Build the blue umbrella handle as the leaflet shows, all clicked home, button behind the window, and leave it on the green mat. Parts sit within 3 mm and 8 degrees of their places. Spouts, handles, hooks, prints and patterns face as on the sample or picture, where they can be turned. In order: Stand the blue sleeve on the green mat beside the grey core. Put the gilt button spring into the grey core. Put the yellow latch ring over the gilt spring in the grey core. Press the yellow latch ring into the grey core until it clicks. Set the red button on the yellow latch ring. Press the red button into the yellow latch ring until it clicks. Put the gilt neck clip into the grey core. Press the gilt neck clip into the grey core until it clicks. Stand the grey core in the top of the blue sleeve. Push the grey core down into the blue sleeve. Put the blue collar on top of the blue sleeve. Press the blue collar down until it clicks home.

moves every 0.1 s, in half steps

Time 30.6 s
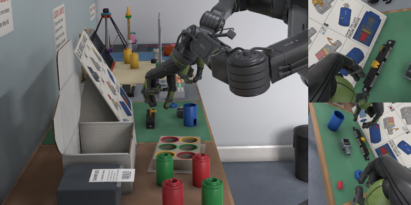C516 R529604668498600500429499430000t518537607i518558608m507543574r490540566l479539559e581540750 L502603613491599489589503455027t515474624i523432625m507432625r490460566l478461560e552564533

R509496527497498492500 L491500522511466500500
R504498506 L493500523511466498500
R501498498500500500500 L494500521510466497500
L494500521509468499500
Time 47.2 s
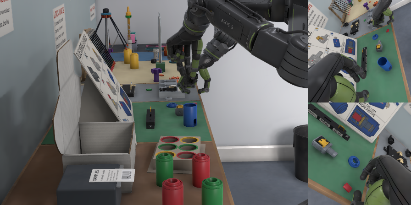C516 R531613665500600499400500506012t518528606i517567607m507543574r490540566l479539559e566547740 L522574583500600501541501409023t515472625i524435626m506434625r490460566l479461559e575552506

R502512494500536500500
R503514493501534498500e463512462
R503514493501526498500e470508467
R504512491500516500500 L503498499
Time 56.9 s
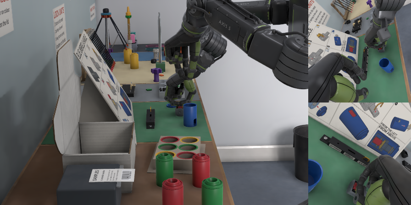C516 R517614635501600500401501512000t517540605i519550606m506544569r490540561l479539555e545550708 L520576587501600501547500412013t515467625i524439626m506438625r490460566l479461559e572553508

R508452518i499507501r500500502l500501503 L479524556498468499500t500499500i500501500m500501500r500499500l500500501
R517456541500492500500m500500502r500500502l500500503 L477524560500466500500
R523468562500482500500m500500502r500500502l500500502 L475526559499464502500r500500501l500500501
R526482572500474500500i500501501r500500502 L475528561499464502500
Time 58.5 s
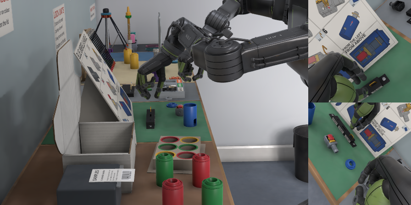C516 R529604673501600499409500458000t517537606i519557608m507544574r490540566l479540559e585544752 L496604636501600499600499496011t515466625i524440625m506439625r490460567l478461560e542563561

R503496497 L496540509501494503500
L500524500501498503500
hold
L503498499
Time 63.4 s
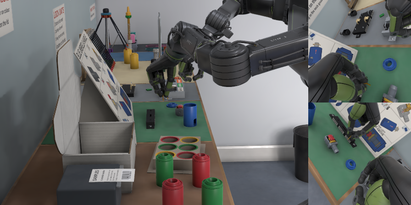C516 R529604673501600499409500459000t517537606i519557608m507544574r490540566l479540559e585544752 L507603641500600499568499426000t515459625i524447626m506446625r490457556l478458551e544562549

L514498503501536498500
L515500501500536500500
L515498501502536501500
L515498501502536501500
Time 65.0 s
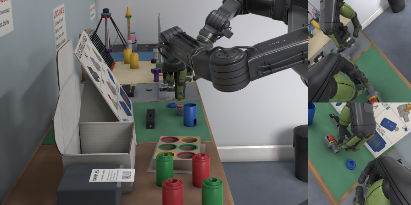C516 R529604673501600499409500459000t517537606i519557608m507544574r490540566l479540559e585544752 L519607644501600499491499400000t515459625i524447626m506446625r490457556l478458551e544566553

hold
L501502496506498500500
L502504494513498499500
L503506493515498499500
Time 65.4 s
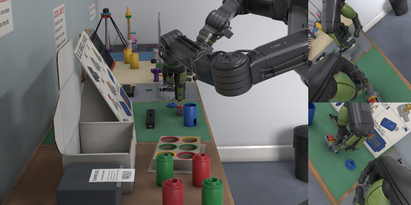C516 R529604673501600499409500459000t517537606i519557608m507544574r490540566l479540559e585544752 L519607644502600506492506400000t515459625i524447626m506446625r490457556l478458551e545568551

L500508494513498501500
L501512496507500498500
L501512498503500499500
hold
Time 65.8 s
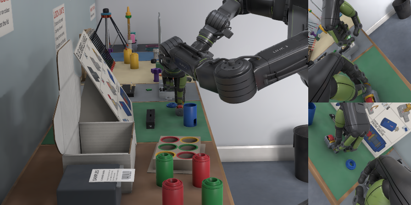C516 R529604673501600499409500458000t517537606i519557608m507544574r490540566l479540559e585544752 L519610644502599510493510401000t515459625i524447626m506446625r490457556l478458551e547572548

L503500499
hold
hold
Lt501493497m500503499
Lt500498499i500502499m500501499
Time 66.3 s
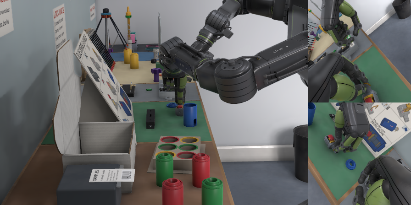C516 R529604673501600499409500459000t517537606i519557608m507544574r490540566l479540559e585544752 L519610644502599510493510401000t515459625i524447626m506445625r490457556l478458551e547572548

Lt500501500i500499500m500499500
Lt500503500i500496500m500497500
Lt500504500i500495500m500496500
hold
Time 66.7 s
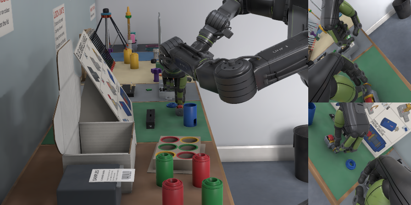C516 R529604673501600499409500459000t517537606i519557608m507544574r490540566l479540559e585544752 L519610644502599510493510401003t514462624i524444626m506443625r490457556l478458551e547572548

Li500497500m501500500r500502504l500501503
Lm500501500
L501496498i499500500m500501500r500502507l501502506
L501486498l500501503
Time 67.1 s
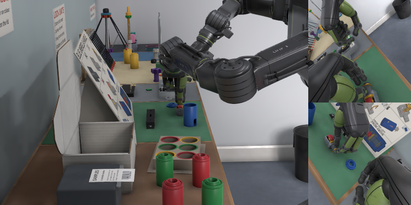C516 R529604673501600499409500459000t517537606i519557608m507544574r490540566l479540559e585544752 L519610644502599510493510401006t514464625i524442626m506442625r490459560l478460554e547572548

L503478499r500500504l500500503
L503482499r500500502l500500502
Lr500500502
hold
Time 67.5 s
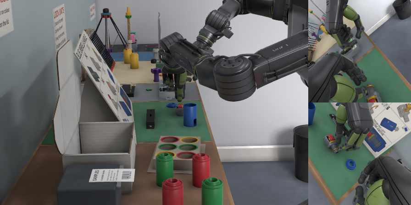C516 R529604673501600499409500459000t517537606i519557608m507544574r490540566l479540559e585544752 L519607644502599510493510401006t514464625i523442626m506442625r490459565l478460558e547571548

Lr500500502l501500501
Lt501506500i500495500m500494500
Lt501514500i500487500m500486500
Ll500501501
hold
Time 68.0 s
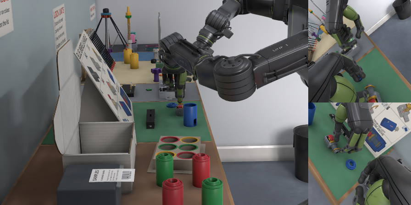C516 R529604673501600499409500459000t517537606i519557608m507544574r490540566l479540559e585544752 L519607644502599510493510401028t515475625i523432626m506431625r490459566l479461559e547571548

hold
hold
hold
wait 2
L503498499493502502500
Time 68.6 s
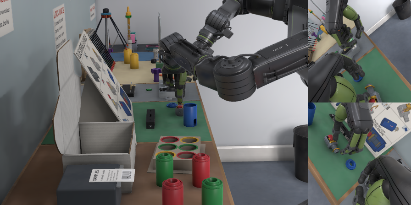C516 R529604673501600499409500459000t517537606i519557608m507544574r490540566l479540559e585544752 L519607644502599510493510401033t515478624i523429626m506428625r490459566l479461560e547571548

L503498497487502501500
L501498496484502502500
L501498496484502502500
L503498497482502502500
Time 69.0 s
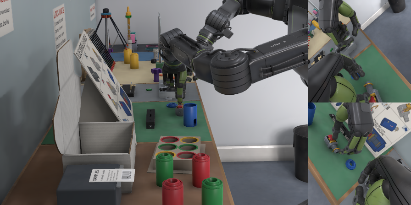C516 R529604673501600499409500459000t517537606i519557608m507544574r490540566l479540559e585544752 L519607643501600499491499400034t515478624i523429626m506428625r490459566l479461560e545567552

L503498497482502502500
L501498496483502504500
L502500494483502504500
L503500497487502501500e494482517
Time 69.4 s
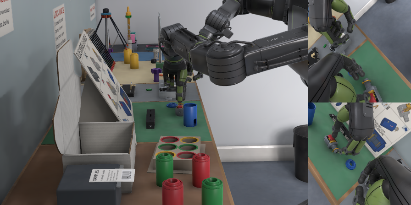C516 R529604673501600499409500459000t517537606i519557608m507544574r490540566l479540559e585544752 L519608642498599485490485402034t515478624i523429626m506428625r490459566l479461560e543563556

L503502497489502500500
L503506497
L501510498497500501500
L501510498
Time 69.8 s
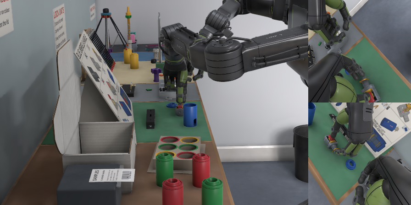C516 R529604673501600499409500459000t517537606i519557608m507544574r490540566l479540559e585544752 L519609641498598480489480403034t515478624i523429626m506428625r490459566l479461560e542561558

L503510499
hold
hold
Lt500499500
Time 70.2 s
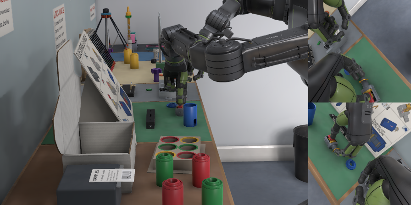C516 R529604673500600499409500459000t517537606i519557608m507544574r490540566l479540559e585544752 L519610642498598479489479403035t515479625i523429626m506428625r490459566l479461560e542562558

hold
Lt500495500i500504500m500504500
Li500502500m500501500r500500499l500500499
Lr500500497l500499498
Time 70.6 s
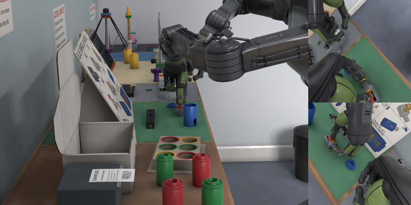C516 R529604673501600499409500459000t517537606i519557608m507544574r490540566l479540559e584544752 L519610642498598479489479403032t515478625i523432626m506430625r490459566l478461559e542562558

Lt500495499i500502499m501500500
Lt500495499m500501500l501499498
Li500501500m500501500r500500498
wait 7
Lt500497500i500499500r500500502l500500501
L501502498t500498500i500498500l500500502
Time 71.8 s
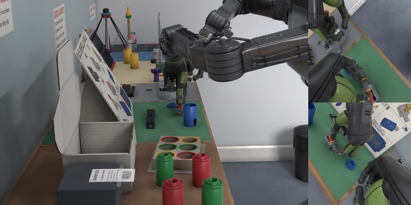C516 R529604673501600499409500459000t517537606i519557608m507544574r490540566l479540559e585544752 L519610642498598479489479403030t515477625i523432625m506431625r490460563l479460557e542562559

L501494498t500499500m500499500r500500502
L501488496i500498500r500500502
L501482496l500501501
L503484499
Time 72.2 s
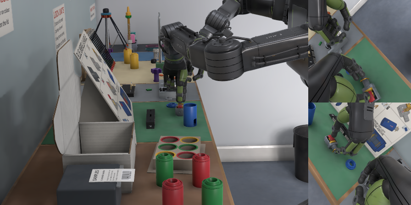C516 R529604673501600499409500459000t517537606i519557608m507544574r490540566l479540559e585544752 L519608641498598479489479403031t515476625i523430625m506430625r490460566l479461559e542561558

hold
hold
hold
L501502498t500501500i500499500m500499500
L501506498
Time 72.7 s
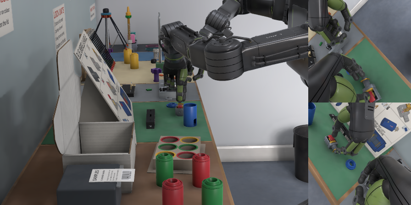C516 R529604673501600499409500459000t517537606i519557608m507544574r490540566l479540559e585544752 L519608642498598480489479403032t515477625i523430625m506429625r490460566l479461559e542561558

L501510498
L503510499t500501500
L503508499
L501506498
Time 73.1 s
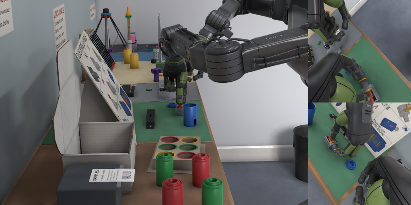C516 R529604673501600499409500459000t517537606i519557608m507544574r490540566l479540559e585544752 L519610642498598480489480403034t515478625i523429625m506429625r490460566l479461559e542562558

L501504498
hold
L501504496
hold
Lt500495500i500504500m500504500
Lt500496500i500502500m500501500r500500499l500500499
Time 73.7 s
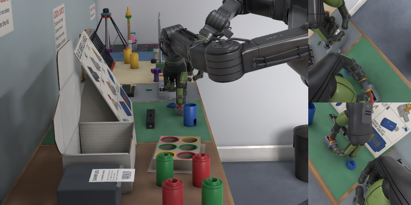C516 R529604673501600499409500459000t517537606i519557608m507544574r490540566l479540559e584544752 L519610642498598479489479403033t515478625i523430625m506430625r490460566l479461559e542562559

Lm500501500r500500498l500500498
Lt500495499i500501500m500501500
Lr500500498l501499498
Lm500501500
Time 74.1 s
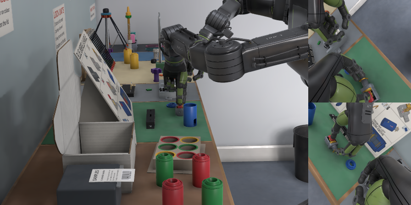C516 R529604673501600499409500458000t517537606i519557608m507544574r490540566l479540559e584544752 L519610642498598479489479403029t515477624i523432625m506432625r490460563l479460557e542562559

hold
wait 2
Lt500498500i500499500m500499500r500500501l500500501
L503500499t500499500i500498500r500500502l500500502
L503494499m500498500l500501503
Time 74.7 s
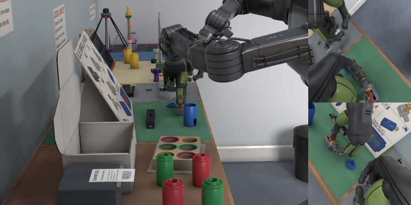C516 R529604673501600499409500459000t517537606i519557608m507544574r490540566l479540559e585544752 L519610642498598479489479403030t515477624i523431625m506431625r490460564l479460558e542562559

L501488496t500499500m500499500r500500502l500500502
L501482496l500501501
L503484499
L503490499
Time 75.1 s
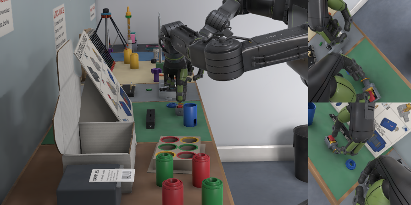C516 R529604673501600499409500459000t517537606i519557608m507544574r490540566l479540559e585544752 L519607642498598480489479403030t515476624i523431625m506430625r490460566l479461560e542561558

hold
L501498498
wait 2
L500498496504492501500t500499500
L498496493506486502500t500493498i500503499m500503499
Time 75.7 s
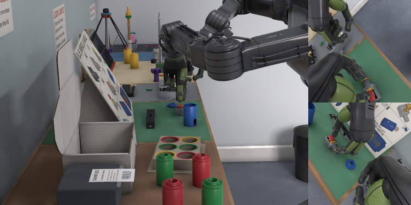C516 R529604673501600499409500459000t517537606i519557608m507544574r490540566l479540559e585544752 L519607641498598480492480402030t515476624i523431625m506430625r490460566l479461560e542561557

L497496492506482502500t500498500i500503500m500503500e503496482
L498496495506482502500t500492498i500504499m500503499r500500499l500499499
L498496493505482504500t501485496i499507498m500506498r500500497l501500498
L500498494506484502500t500498500i500501500m500501500r499500500l501500500
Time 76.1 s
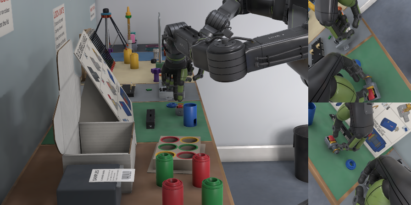C516 R529604673501600499409500458000t517537606i519557608m507544574r490540566l479540559e585544752 L518607640498599484505484401016t516466622i523436624m506435624r490460565l479461559e543561553

L498502493504488501500t500496499i500503500m500503500r500500499l500500499
L500506496504494501500t499511503i501496502m500497502r500500502l500500501
L501510498502498501500l500500501
L501514498
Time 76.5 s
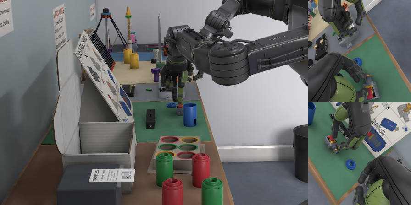C516 R529604673501600499409500459000t517537606i519557608m507544574r490540566l479540559e585544752 L518608640499599487511487402021t515470624i524434626m506434625r490460565l479461559e544562551

L501516498i500499500
L503518499
L501524496i500498500
L502530494
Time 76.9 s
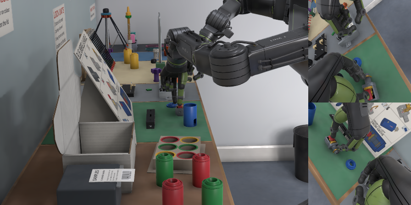C516 R530603673500600499409500459000t517537606i519557608m507544574r490540566l479540559e585544752 L518609640498599487512487401025t514475624i523436625m506433625r490460566l479461559e544563552

L502532494t501498500i500496501
L502532494498500499500t501497500i501495501
hold
Lt502496500i501493502
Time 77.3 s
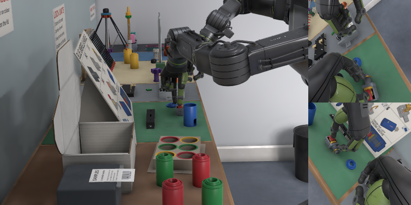C516 R530603673500600499409500459000t517537606i519557608m507544574r490540566l479540559e585544752 L518610641498599486512486402026t514476624i523436624m506433625r490460566l479461559e544563552

L501528492t502495500
L501514492i501492502
L500498494t502495500
L501478496t502496500i501493502
